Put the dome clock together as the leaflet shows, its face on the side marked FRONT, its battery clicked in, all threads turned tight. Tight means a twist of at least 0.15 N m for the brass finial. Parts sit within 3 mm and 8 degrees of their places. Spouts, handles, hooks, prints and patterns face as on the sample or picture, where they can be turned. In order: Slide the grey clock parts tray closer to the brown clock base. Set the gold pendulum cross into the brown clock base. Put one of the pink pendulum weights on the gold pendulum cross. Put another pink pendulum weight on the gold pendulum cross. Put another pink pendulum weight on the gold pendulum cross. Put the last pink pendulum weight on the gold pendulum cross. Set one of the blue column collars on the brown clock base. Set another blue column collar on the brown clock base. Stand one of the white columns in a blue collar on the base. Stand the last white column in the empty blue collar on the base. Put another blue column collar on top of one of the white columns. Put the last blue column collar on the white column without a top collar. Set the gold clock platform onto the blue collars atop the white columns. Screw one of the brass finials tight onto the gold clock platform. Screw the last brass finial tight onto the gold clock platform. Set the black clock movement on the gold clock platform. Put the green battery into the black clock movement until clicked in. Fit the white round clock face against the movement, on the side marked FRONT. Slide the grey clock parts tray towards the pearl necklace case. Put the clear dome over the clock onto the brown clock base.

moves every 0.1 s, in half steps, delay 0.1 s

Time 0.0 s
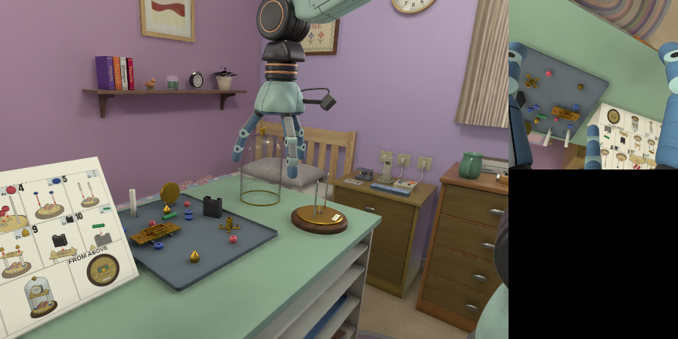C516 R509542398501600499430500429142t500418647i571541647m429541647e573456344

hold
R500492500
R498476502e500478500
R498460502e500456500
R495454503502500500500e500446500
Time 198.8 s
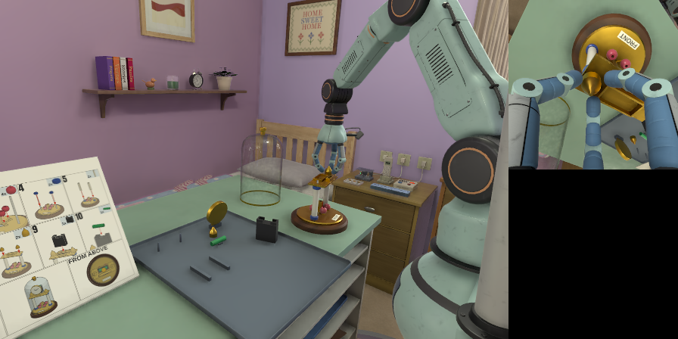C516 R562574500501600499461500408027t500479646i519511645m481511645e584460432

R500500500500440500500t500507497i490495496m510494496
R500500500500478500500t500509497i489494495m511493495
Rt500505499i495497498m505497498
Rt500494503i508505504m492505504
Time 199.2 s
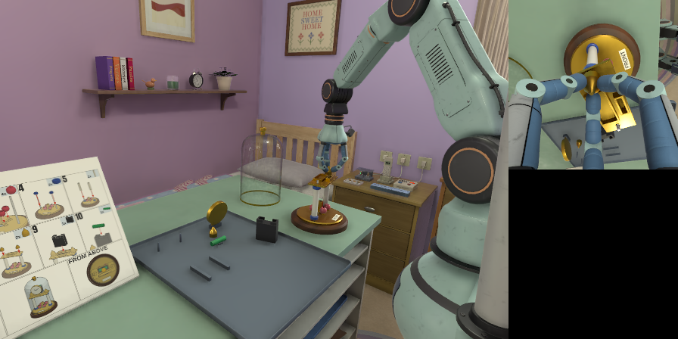C516 R562574500500600500507500400013t500483644i512507643m488507643e584460432

Rt500497502i504502503m497502503
Rt500501500i499499501m502499500
R500500500500508500500t500505498i495497498m506496497
R500500500500546500500t500505498i495497498m506497498
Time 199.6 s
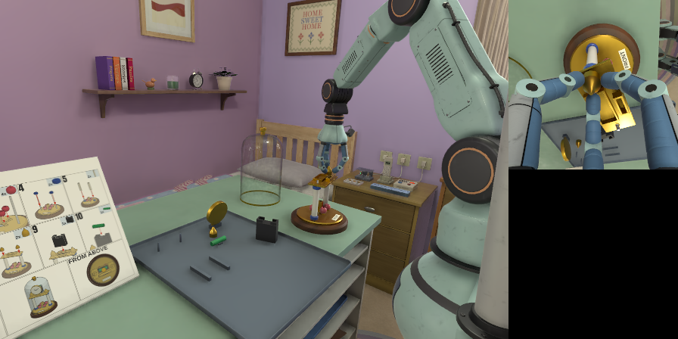C516 R562574500500600500507500400020t500480646i515509645m485509646e584460432

R500500500500588500500
R500500500500606500500m503498499
R502502500500610500500
R502502500500610500500m503497498
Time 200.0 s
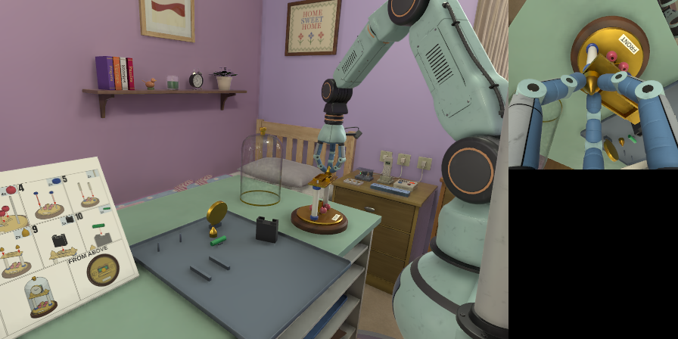C516 R562574500501600500454500411015t500482645i512507644m488508645e584460432

R502502500500610500500m503496498
R502504500500612500500m504495498
R502502498500610500500
R502502498500610500500m504494498
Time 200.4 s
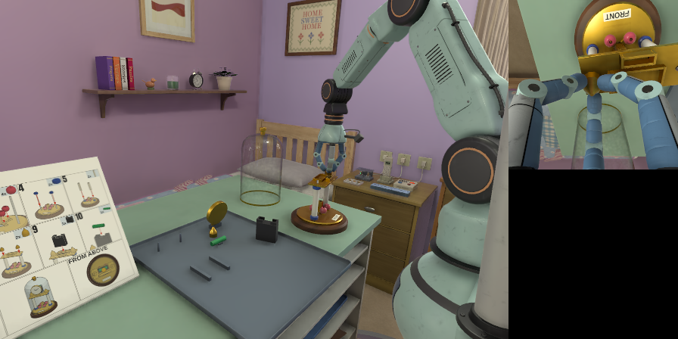C516 R562574500501600500403500475015t500484645i512507644m487509645e584460432

R502502498500612500500
R502502498500610500500t500501500m504493497
R502504498500608500500
R502504498500610502500i498499499
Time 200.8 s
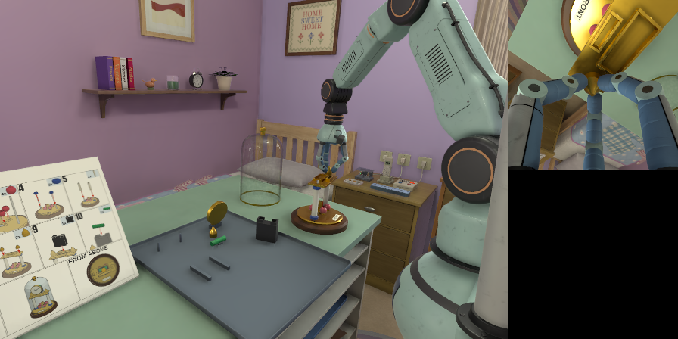C516 R562574500501600500423501563015t500484645i512508644m487509645e584460432

R503502496500612502500
R503502496500610500500
R503502496498610500500i497499499
R501502496498610500500
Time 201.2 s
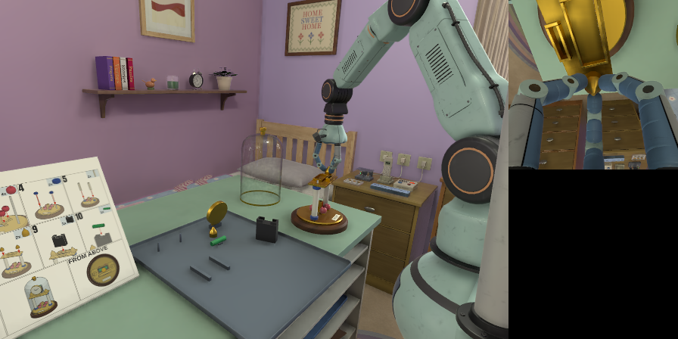C516 R562574500501600500484500599015t500484645i512508645m488509645e584460432

R501502496500612500500
R500504498500612500500
R500504498500610500500i495498498m503496498
R500502498500610500500m503497498
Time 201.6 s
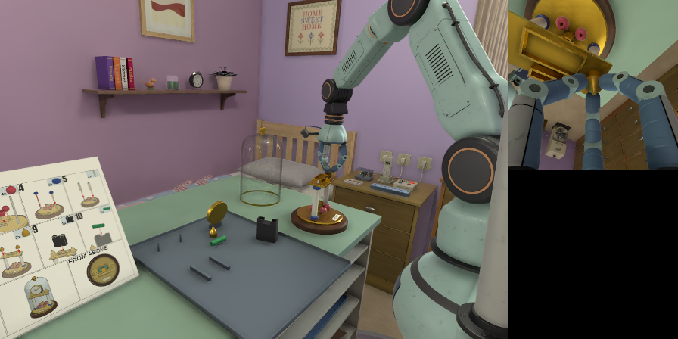C516 R562574500501600499571500570014t500484645i513508645m488506644e584461432

R500502498500610500500m503498499
R500502498500610500500
R498502498502610500500m503499499
R498502498502608500500
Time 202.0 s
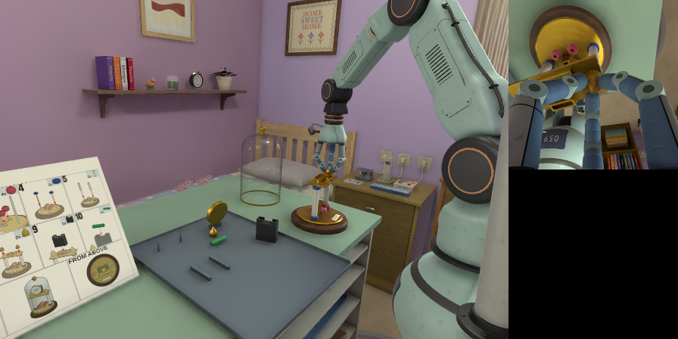C516 R562574500501600499600499505014t500484645i513508645m488506645e584461432

R500502498500610500500
R500502498500612500500
R500502500500602500500
R500502500500564500500m503500498
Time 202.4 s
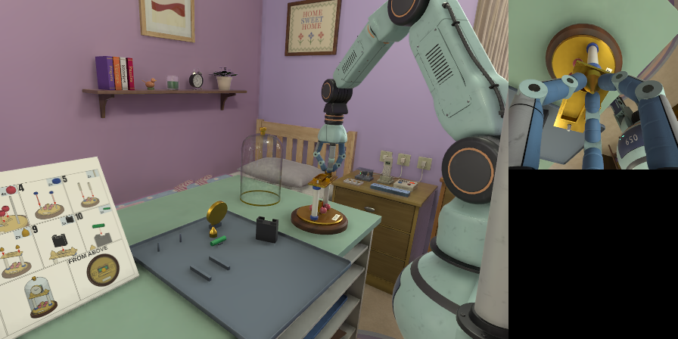C516 R562574500501600500564499423014t500483646i513508645m488506644e584460432

R500502500500524500500
Ri497498499m504500499
hold
Rm502500500
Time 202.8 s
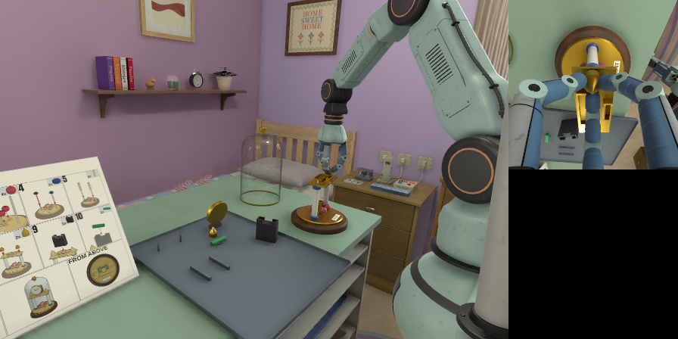C516 R562574500501600499547499412015t500483646i513508645m488506645e584460432

Rt500501500i499500500m501500500
Rt500499500i501501500m499501500
Rt500498500i502501500m498501500
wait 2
R500502500500492500500
R500500500500456500500
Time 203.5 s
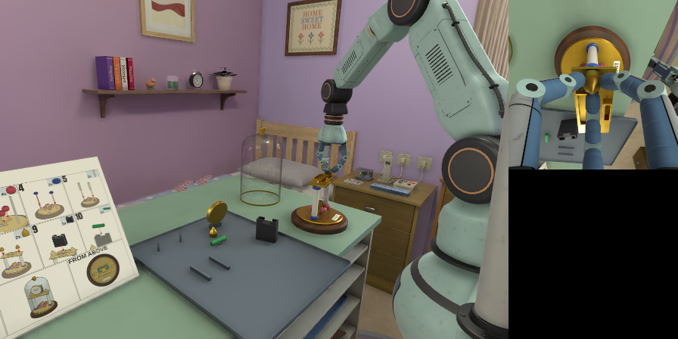C516 R562574500501600499548499412018t500481646i514509645m487507645e584461432

R500498500500418500500
R500496500500400500500
R500496500500396500500
R500498500500396500500
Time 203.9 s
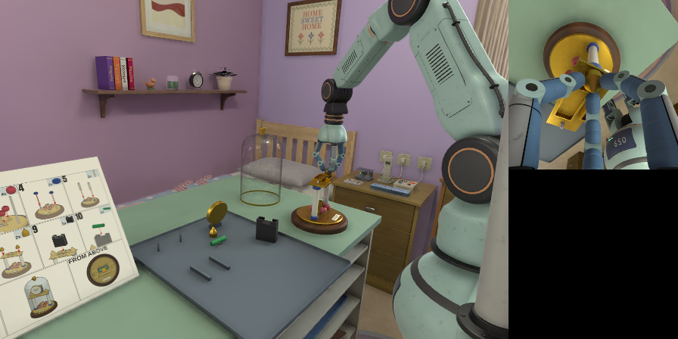C516 R562573500501600500589499455018t500481646i515509645m486507645e584460432

R500498500498396500500
R500500500498396500500
R500500500500398500500
R500500500500398500500
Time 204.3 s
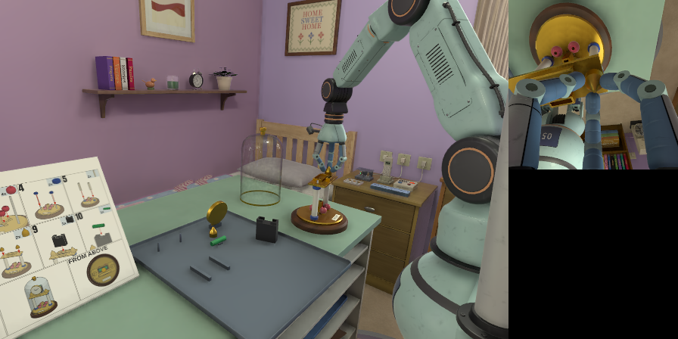C516 R562573500501600499591500541019t500481646i515509645m486507645e584460431

R500500500500396500500
R500500500500398500500
R500500500498396500500
R500500500498398500500
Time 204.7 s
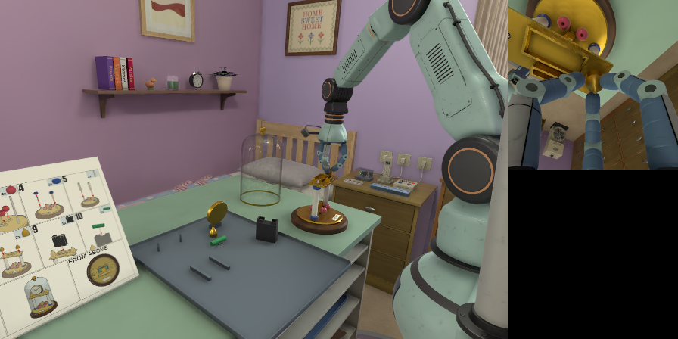C516 R562573500501600500544500590018t500481646i515509645m486507645e584460431

R500500500500398500500
R502500500500398500500
R500500500500396500500
R500502500500398500500
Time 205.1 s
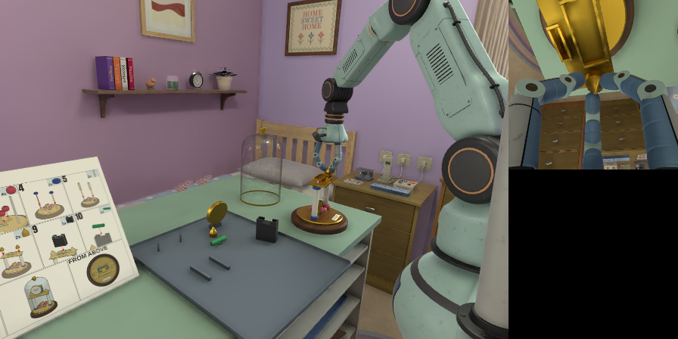C516 R563573500500600499469501595019t500481646i515509645m486507645e584460431

R500500500500396500500
R500500500500398500500m500500499
R498500500500398498500
R500500500500396498500
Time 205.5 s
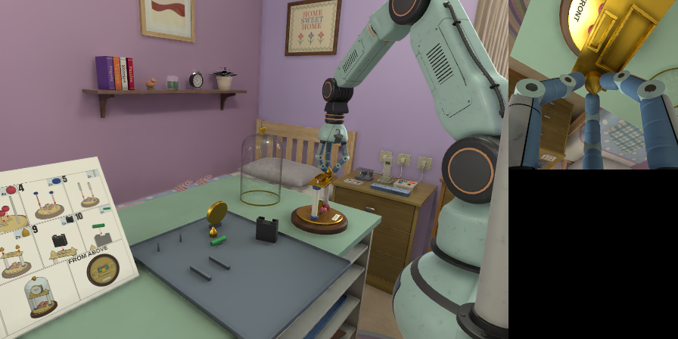C516 R562573500500600500407500537019t500481646i515509645m485507644e584460431

R500500500498396500500
R500500500498398500500m501501500
R500502500500398500500
R500500500500398500500
